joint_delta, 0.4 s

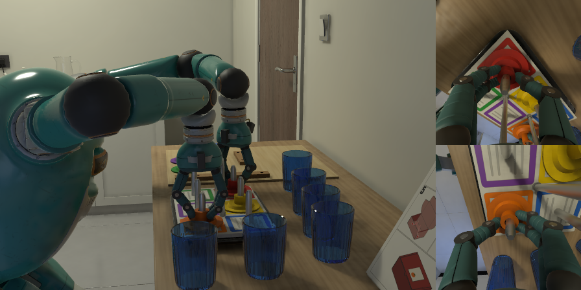R joints 122 101 -82 136 104 -83 62, 383 -274 63, 1 2 -100, 100 -1 1, 20, tips 0 -19 145, 12 19 146, -12 17 146. L joints 134 30 -84 84 -77 87 38, 485 -79 64, 2 3 -100, 70 -71 -1, 21, tips 0 18 146, 12 -20 147, -12 -20 146. Torso joints 317. Base. Camera 287 -1294 436, 13 97 -22, 99 -13 -1

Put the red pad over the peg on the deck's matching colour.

R516501491499505497499505t500497500i500503500m500503500 L501500501498502502499505t500503500i500497500m500497500 B500500500
